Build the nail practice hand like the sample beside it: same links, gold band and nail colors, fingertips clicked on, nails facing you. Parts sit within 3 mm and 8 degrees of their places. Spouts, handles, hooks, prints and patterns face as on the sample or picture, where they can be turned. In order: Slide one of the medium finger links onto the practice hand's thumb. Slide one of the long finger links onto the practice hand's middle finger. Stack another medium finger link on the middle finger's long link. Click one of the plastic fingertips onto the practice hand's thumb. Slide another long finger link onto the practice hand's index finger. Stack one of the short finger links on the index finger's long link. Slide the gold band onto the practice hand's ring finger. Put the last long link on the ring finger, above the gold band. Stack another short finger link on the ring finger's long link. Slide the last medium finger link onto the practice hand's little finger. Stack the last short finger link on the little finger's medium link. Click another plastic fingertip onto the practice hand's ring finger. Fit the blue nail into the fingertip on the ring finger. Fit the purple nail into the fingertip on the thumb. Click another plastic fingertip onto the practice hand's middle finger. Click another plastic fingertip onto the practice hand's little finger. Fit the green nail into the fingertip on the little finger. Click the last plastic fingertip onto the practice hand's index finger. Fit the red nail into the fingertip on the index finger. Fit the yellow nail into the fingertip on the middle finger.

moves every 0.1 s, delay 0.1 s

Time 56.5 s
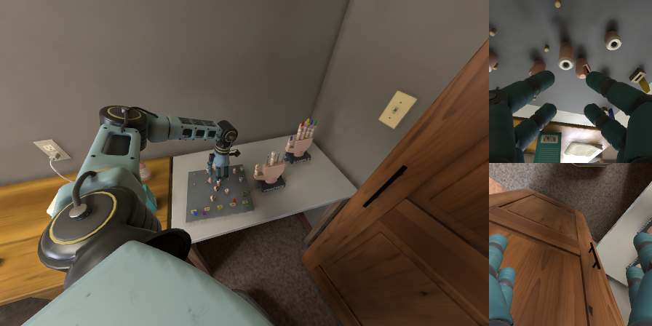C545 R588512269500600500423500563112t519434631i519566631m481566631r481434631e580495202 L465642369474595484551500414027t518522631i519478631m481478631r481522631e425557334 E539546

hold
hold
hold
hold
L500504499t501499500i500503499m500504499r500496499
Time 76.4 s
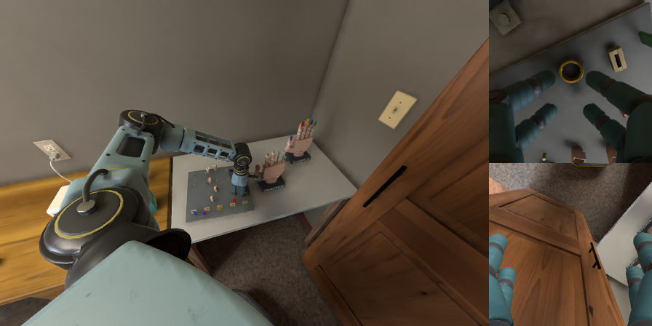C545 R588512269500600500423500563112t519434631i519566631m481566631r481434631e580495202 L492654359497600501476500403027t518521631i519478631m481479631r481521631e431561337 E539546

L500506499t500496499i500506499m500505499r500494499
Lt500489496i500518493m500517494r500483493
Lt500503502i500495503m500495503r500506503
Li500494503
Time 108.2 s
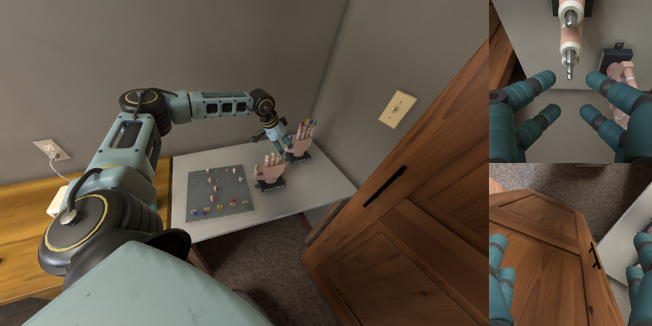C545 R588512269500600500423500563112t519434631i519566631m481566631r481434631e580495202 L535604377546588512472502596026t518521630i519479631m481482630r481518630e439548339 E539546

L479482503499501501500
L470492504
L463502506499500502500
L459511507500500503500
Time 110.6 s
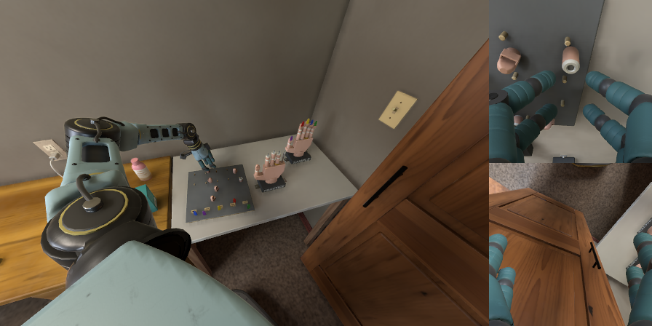C545 R588512269500600500423500563112t519434631i519566631m481566631r481434631e580495202 L454647393530595508472500596026t518521631i519479631m481479631r481521631e411559325 E539546

L500499499
hold
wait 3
L501498498
hold
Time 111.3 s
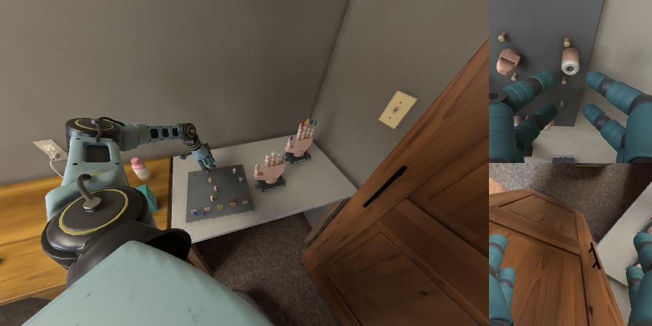C545 R588512269500600500423500563112t519434631i519566631m481566631r481434631e580495202 L454648393530595508472500596026t518521631i519479631m481479631r481521631e411559326 E539546

hold
L501499499
hold
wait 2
L499504499
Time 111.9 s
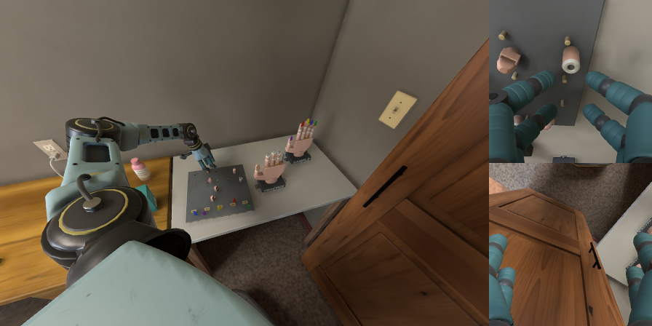C545 R588512269500600500423500563112t519434631i519566631m481566631r481434631e580495202 L454647393530595508472500596026t518521631i519479631m481479631r481521631e411559326 E539546

L499509499
L499512499
L500512499e507500505
hold
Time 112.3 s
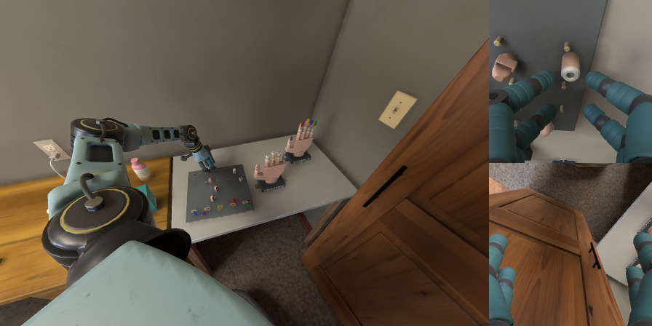C545 R588512269500600500423500563112t519434631i519566631m481566631r481434631e580495202 L454651393530595508472501596026t518521631i519479631m481479631r481521631e412560326 E539546

L500503498
hold
hold
hold
L500500499t501494499i500504500m500504500r500496500
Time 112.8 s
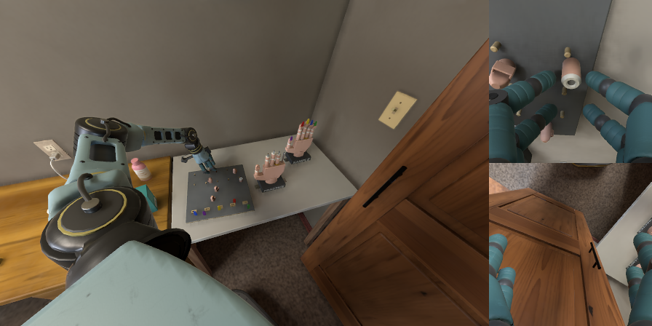C545 R588513269500600500423500563112t519434631i519566631m481566631r481434631e580495202 L454653393530595508472500596026t518521631i519479631m481479631r481521631e413560327 E539546

L500501499
Lm500504500
Lt500496500i500504500m500504500r500496500
Li500504500m500504500r500496500
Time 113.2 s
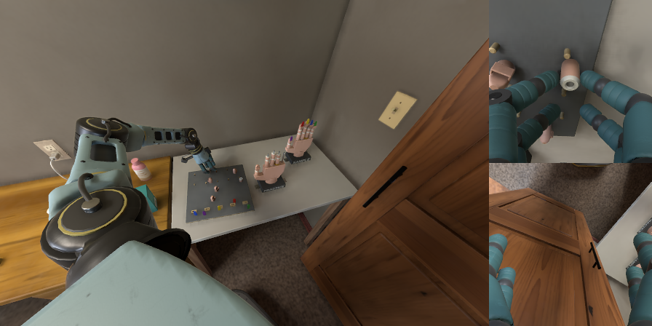C545 R588513269500600500423500563112t519434631i519566631m481566631r481434631e580495202 L454653393530595508472500596017t519516631i519483631m481483631r481517631e413560327 E539546

Lm500504500r500496500
Lt500498499i500503499m500503499r500497499
L501498499t500494498i500509497m500508497r500492497
L501493499t500490496i500515494m500513494r500487494
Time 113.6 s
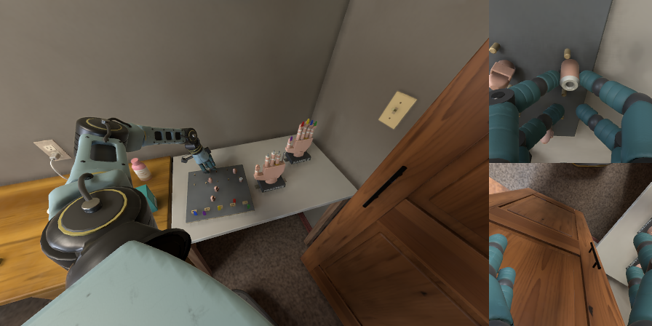C545 R588513269500600500423500563112t519434631i519566631m481566631r481434631e580495202 L454653393530595508472500596014t519514631i519484631m481487630r481513630e413560327 E539546

L501486499i500515494
L504477498t500489496i500516493m500510496r500491496
L511470497
L524465495t500490496m500507497
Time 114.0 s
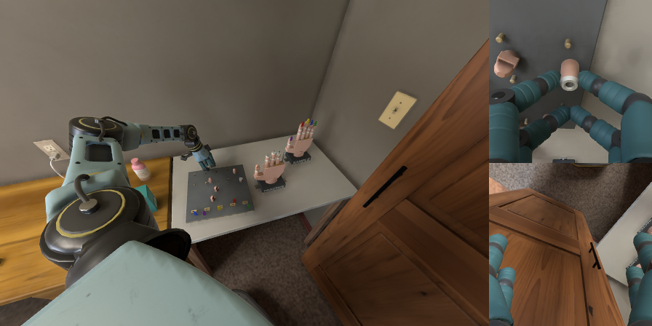C545 R588513269500600500423500563112t519434631i519566631m481566631r481434631e580495202 L455648393530595509472500596012t519513630i519485631m481494627r481506627e412559326 E539546

L537462493i500516493
L547461491
L552462490
L553463490
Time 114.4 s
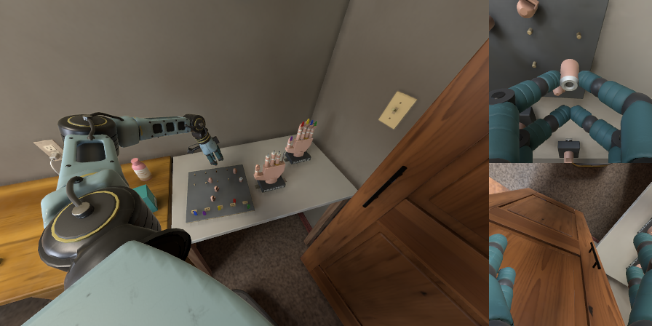C545 R588513269500600500423500563112t519434631i519566631m481566631r481434631e580495202 L468635391530595509472500596012t519513630i519485631m481494628r481506627e411557326 E539546

L554463490
L554463490
L555463490
Re500501501 L555463490e528488516
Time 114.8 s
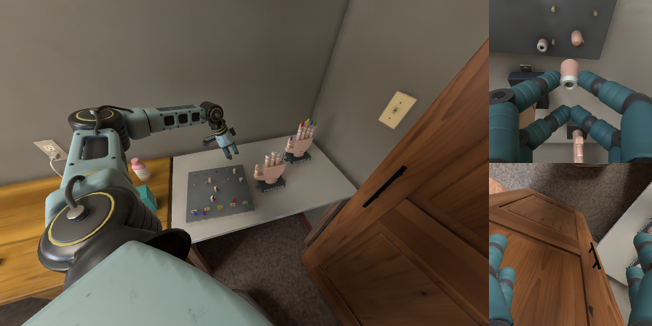C545 R588513269500600500423500563112t519434631i519566631m481566631r481434631e580495202 L486623388530595509472500596012t519513630i519485631m481494628r481506627e415555329 E539546

L554463490
L554463490
L554463490
L554464490
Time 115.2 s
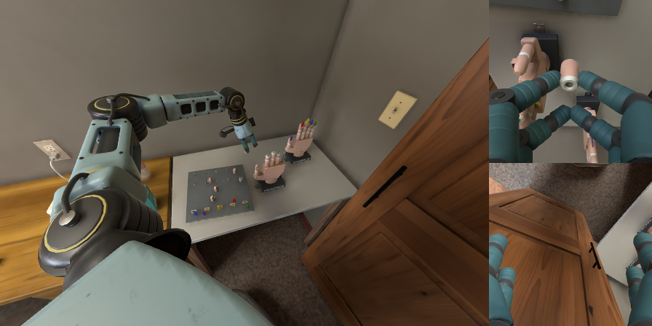C545 R588512269500600500423500563112t519434631i519566631m481566631r481434631e580495202 L505610385530595508472500596012t519513630i519485631m481494628r481506627e425551335 E539546

L553465490
L546470491
L541476491
L540484492
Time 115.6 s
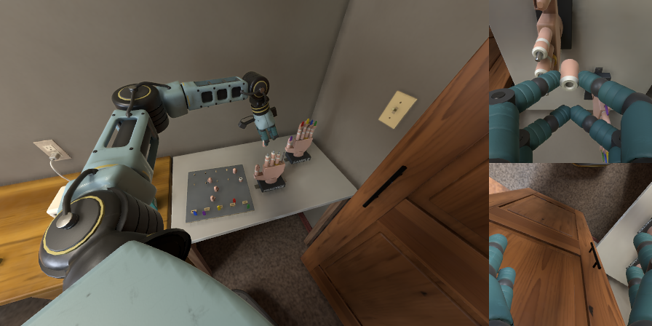C545 R588512269500600500423500563112t519434631i519566631m481566631r481434631e580495202 L523599382529595508472500596012t519513630i519485631m481494628r481506627e438546339 E539546

L542491492e537493503
L539498492e536494502
L534503493
L523509495
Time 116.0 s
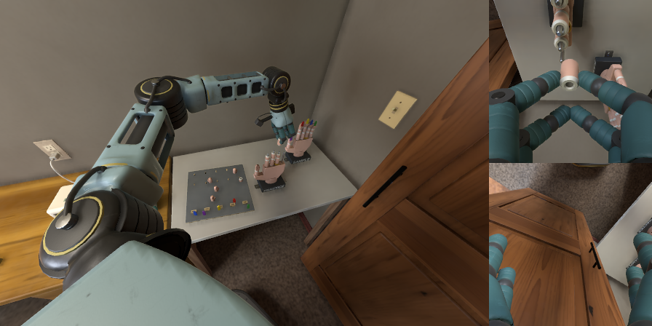C545 R588512269500600500423500563112t519434631i519566631m481566631r481434631e580495202 L537596380529595508473500596012t519513630i519485631m481494628r481506627e450544340 E539546

L513514497
L505512498
hold
hold
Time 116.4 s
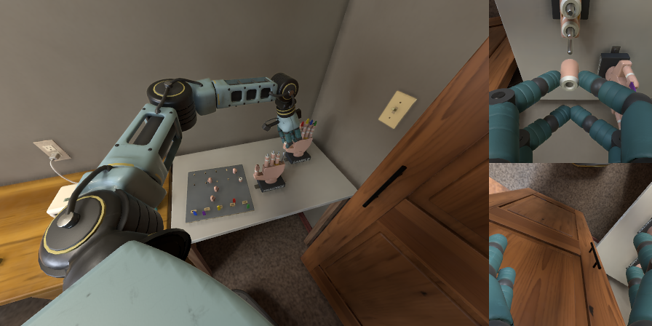C545 R588512269500600500423500563112t519434631i519566631m481566631r481434631e580495202 L541600379530595508472500596012t519513630i519485631m481494628r481506627e456545340 E539546

hold
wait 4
L498499499
hold
hold
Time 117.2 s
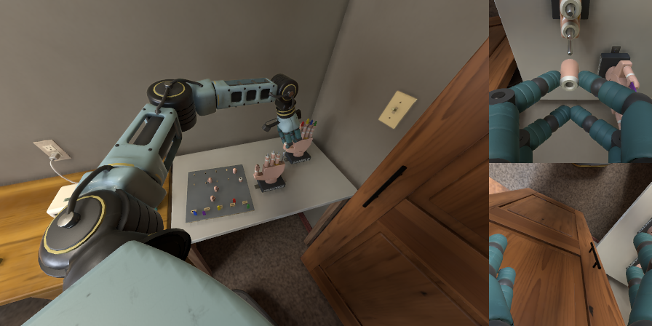C545 R588512269500600500423500563112t519434631i519566631m481566631r481434631e580495202 L541600379530595509472500596012t519513630i519485631m481494628r481506627e456545340 E539546

hold
L500506499
L499512499499500499500
L499515498
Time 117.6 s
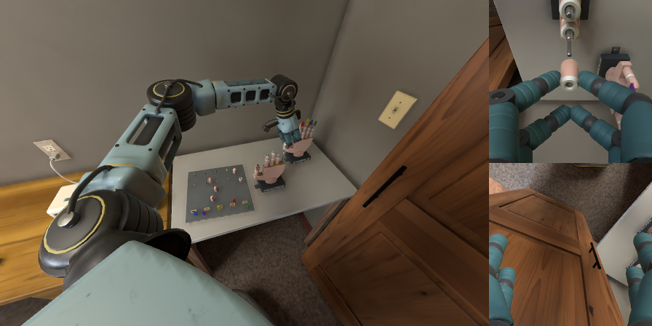C545 R588512269500600500423500563112t519434631i519566631m481566631r481434631e580495202 L541601379530595508472500596012t519513630i519485631m481494628r481506627e455545340 E539546

L499516499
L500520499
L500525499
L500530498
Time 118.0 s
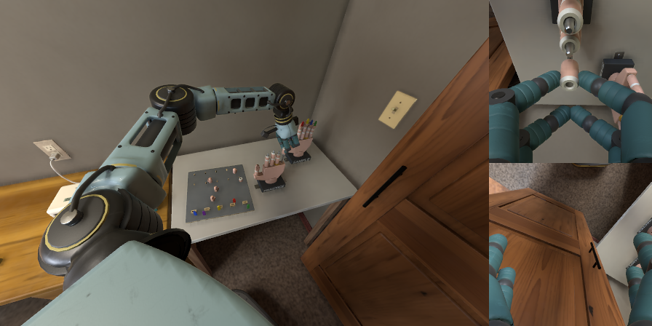C545 R588512269500600500423500563112t519434631i519566631m481566631r481434631e580495202 L541608379531595507472501596012t519513630i519485631m481494628r481506627e455548341 E539546

L499532498
L499527499
L499521499
L499512499
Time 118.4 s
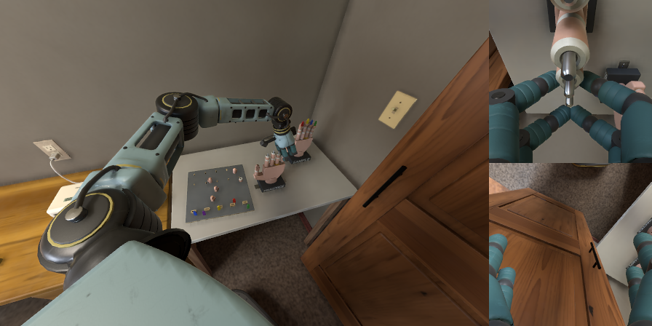C545 R588512269500600500423500563112t519434631i519566631m481566631r481434631e580495202 L541618379531595507473501596012t519513630i519485631m481494628r481506627e456552341 E539546

hold
hold
hold
hold
L499499499t500495498i500508497m500503498r500496498
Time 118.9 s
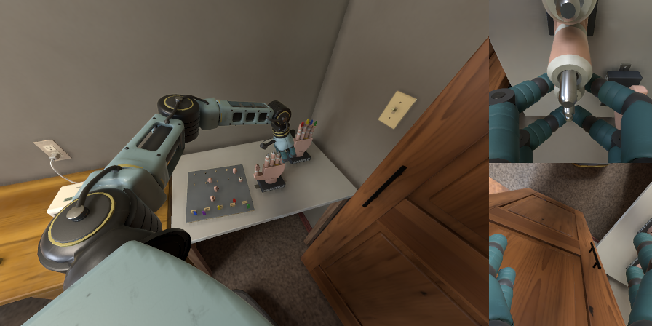C545 R588512269500600500423500563112t519434631i519566631m481566631r481434631e580495202 L541620379531595508472501596011t519513630i519485630m481494628r481506627e457553341 E539546

Lt500501500i500500501m500499500r500499500
Lt500502500i500498500m500498500r500502500
L500498499t500504500i500496500m500496500r500505500
L500492499t500506500i500494499m500492501r500509501
L500484499t500506500i500494500m500490502r500510502
L499470499i500497500m500490502r500509502
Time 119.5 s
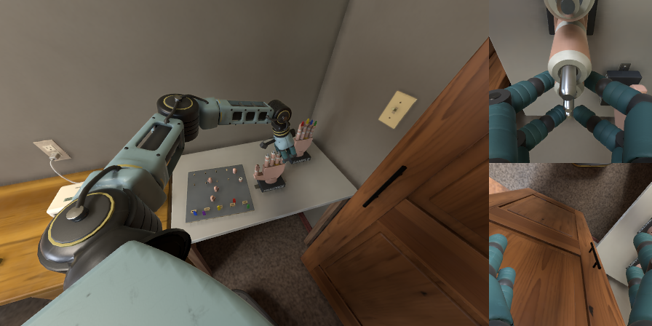C545 R588512269500600500423500563112t519434631i519566631m481566631r481434631e580495202 L541619379531595508472501596022t519518631i519480631m481488628r481512628e456553341 E539546

L499459499m500493502r500507502
L498454498500501500500m500495502r500505502
L495456498500503500500
L487465498500507500500
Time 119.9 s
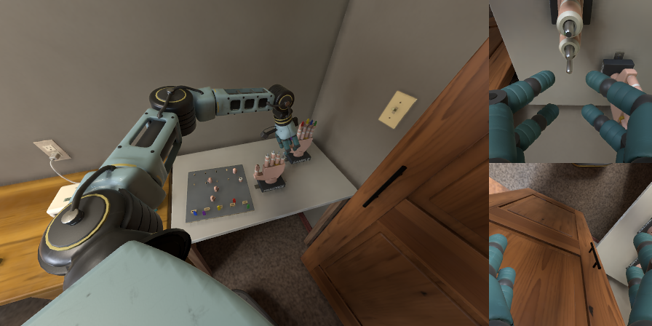C545 R588512269500600500423500563112t519434631i519566631m481566631r481434631e580495202 L541606379531595508473501596027t519521631i519478631m481480631r481520630e455548341 E539546

L477475498500511500500
L466485497500515500500
L458492496500518501500
L454501496500520501500
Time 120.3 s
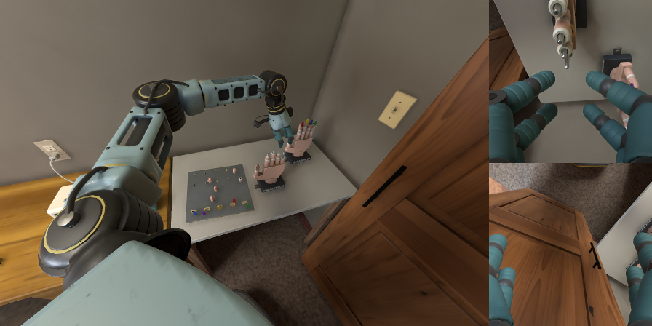C545 R588512269499600500423500563112t519434631i519566631m481566631r481434631e580495202 L532598378532595504486501599027t519521631i519478631m481479631r481521631e448546340 E539546

L452509496500521501500
L453518496500522501500e468507493
L454523496500522500500
L456527496500522500500
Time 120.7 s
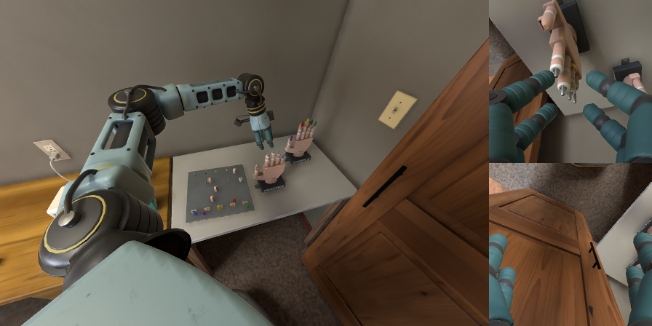C545 R588512269499600500423500563112t519434631i519566631m481566631r481434631e580495202 L516601377531595496512500599027t519521631i519478631m481479631r481521631e436548338 E539546

L457531496500523501500
L460534496501523501500
L464537496501521501500
L473539496500515500500
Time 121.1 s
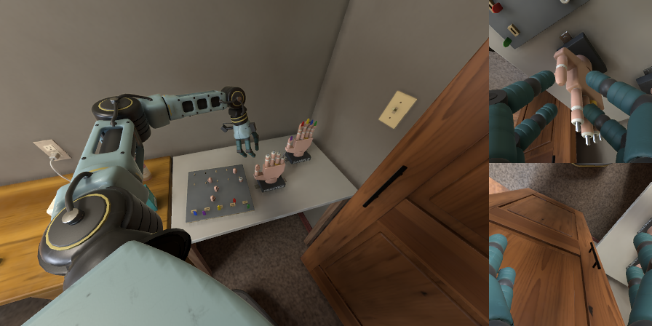C545 R588512269499600500423500563112t519434631i519566631m481566631r481434631e580495202 L502612376529595488538500592027t519521631i519478631m481479631r481521631e426551335 E539546

L483541497500509500500
L493547498
L498554499
L500559499
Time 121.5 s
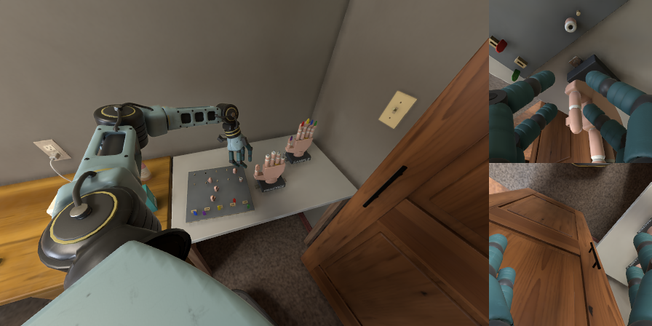C545 R588512269500600500423500563112t519434631i519566631m481566631r481434631e580495202 L496628376527595485548500588027t519521631i519478631m481479631r481521631e424556334 E539546

L500557499
L499547499
L499534499e513509504
L500518499e509503503
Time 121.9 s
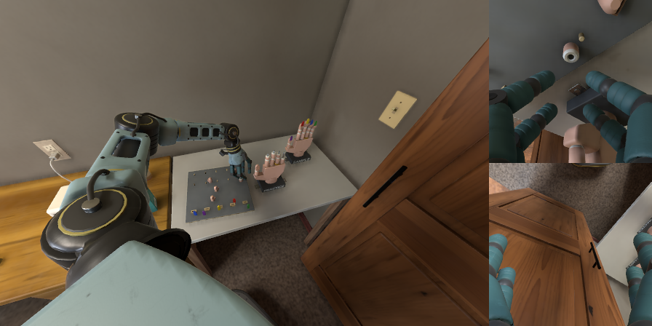C545 R588512269500600500423500563112t519434631i519566631m481566631r481434631e580495202 L496647376527595484548500588027t519521631i519478631m481479631r481521631e429562336 E539546

L501507498e505501502
hold
hold
hold
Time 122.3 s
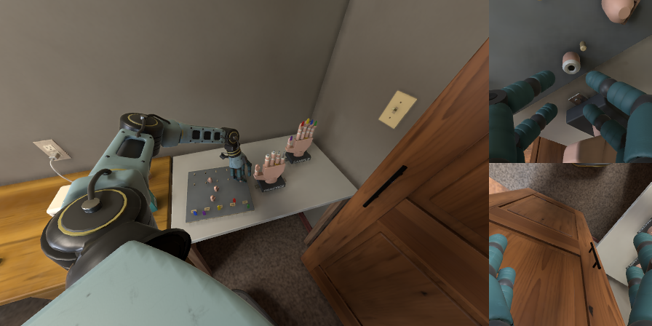C545 R588512269500600500423500563112t519434631i519566631m481566631r481434631e580495202 L496650375527595485548500588027t519521631i519478631m481479631r481521631e431562337 E539546

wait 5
L500503500
L500508500500501501500
L500512499
L500512498
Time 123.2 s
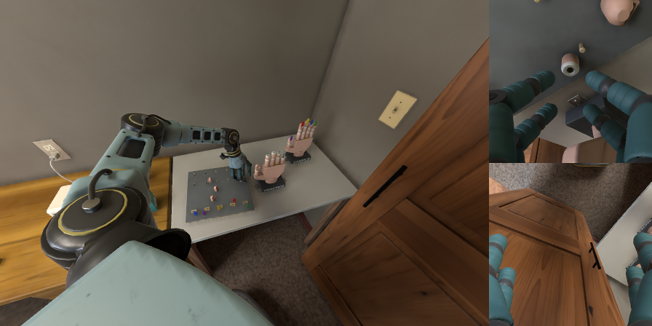C545 R588512269500600500423500563112t519434631i519566631m481566631r481434631e580495202 L496651376527595485548500588027t519521631i519478631m481479631r481521631e432563337 E539546

L500508499
hold
hold
hold
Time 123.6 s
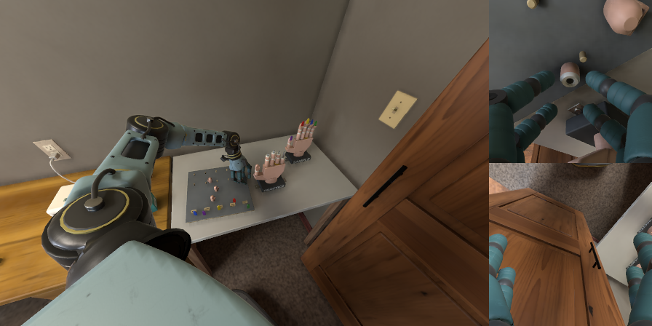C545 R588512269500600500423500563112t519434631i519566631m481566631r481434631e580495202 L496654376527595485549501587027t519521631i519478631m481479631r481521631e433564337 E539546

L500500499t500496501i500504501m500505500r500495500
L500501499
Lt500496500i500504500m500506500r500495500
Lt500495500i500506500m500505500r500495500
Lt500498499i500503499m500502499r500498499
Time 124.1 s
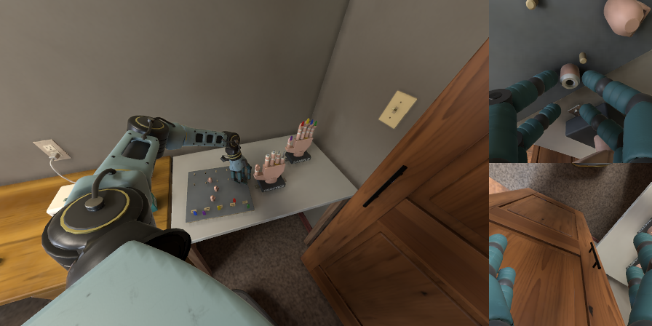C545 R588512269500600500423500563112t519434631i519566631m481566631r481434631e580495202 L496655376526595485549501587020t519518631i519481631m481483631r481517631e433565337 E539546

Lt500495498i500508497m500507497r500493497
Lt500498499i500503499m500503499r500498499
L500498499t500494498i500508497m500508497r500492497
L500493499t500491497i500514495m500512496r500489496
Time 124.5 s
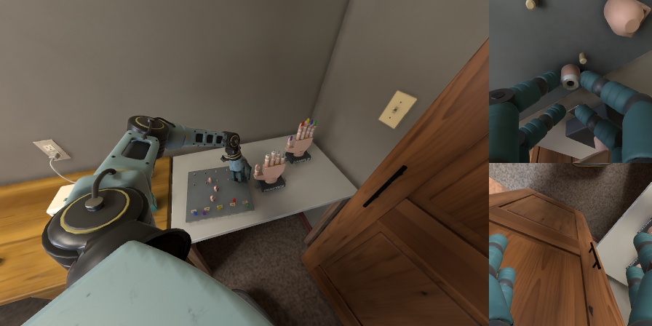C545 R588512269500600500423500563112t519434631i519566631m481566631r481434631e580495202 L496655376526595485549500587014t519515630i519485631m481489630r481512629e433565337 E539546

L500484498t500490497i500516494m500513495r500487495
L500469498
L500455498
L500443499t500490496
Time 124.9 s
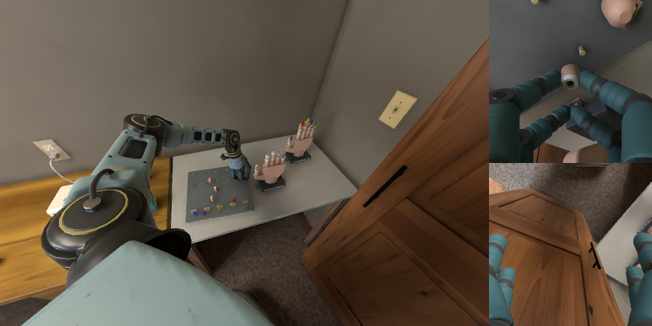C545 R588512269500600500423500563112t519434631i519566631m481566631r481434631e580495202 L496650376526595485549500587012t519514630i519486631m481495628r481506628e431563337 E539546

L500436498
L500436498500500500500
L502440499500499500500
L509447499499494500500
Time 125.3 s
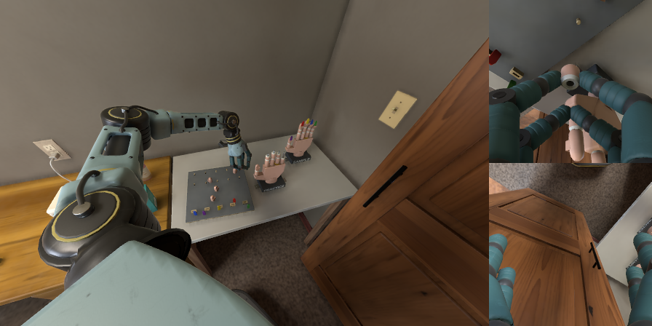C545 R588512269500600500423500563112t519434631i519566631m481566631r481434631e580495202 L496630376527595486549500587012t519514630i519486631m481494628r481506628e425556335 E539546

L519452500499489500500
L530457500499483500500
L538459501500479500500e519484507
L542462501500477499500
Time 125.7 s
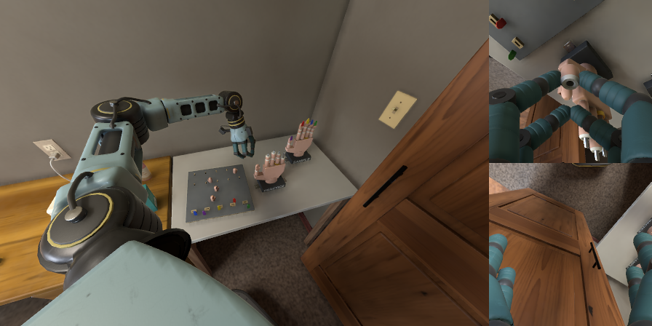C545 R588512269500600500423500563112t519434631i519566631m481566631r481434631e580495202 L501613376528595488538500592012t519514630i519486631m481494628r481506628e426553335 E539546

L544465501500477499500
L546469501500477499500
L549473501500477500500
L551481501500477500500
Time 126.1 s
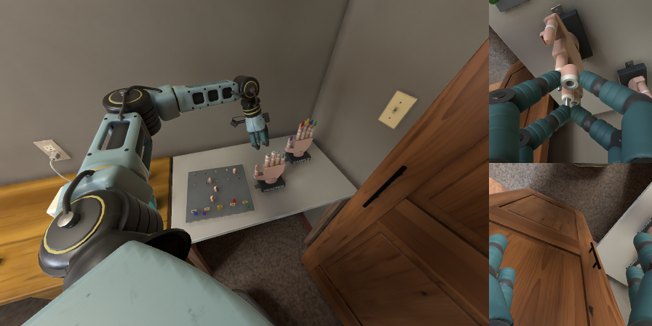C545 R588512269500600500423500563112t519434631i519566631m481566631r481434631e580495202 L516601377530595496511500599012t519514630i519486631m481494628r481506628e435547338 E539546

L552490501500477499500
L547501501500479499500
L540510500501482499500
L527517500501487499500
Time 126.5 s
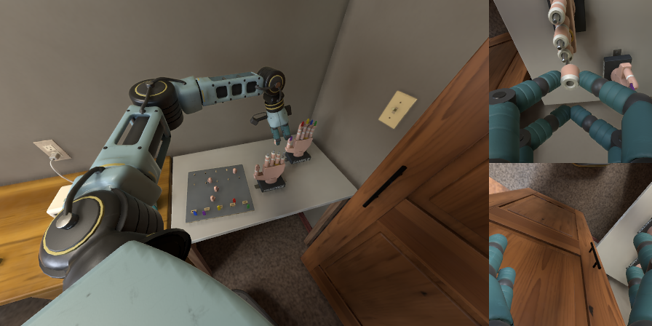C545 R588512269500600500423500563112t519434631i519566631m481566631r481434631e580495202 L534596378530595504484501599012t519514630i519486631m481494628r481506628e449544340 E539546

L515519500501492499500
L505515500
hold
hold
